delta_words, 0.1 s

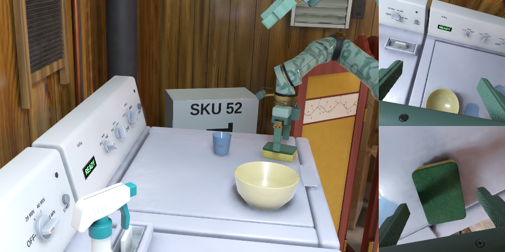R 300 520 1403, 0 100 0, 42 0 91, 100. L 168 110 1033, -68 72 9, 12 0 99, 110. Camera 571, 1 32 95, 100 -3 0

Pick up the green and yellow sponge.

R left 4 down 18 away 3 L right 0
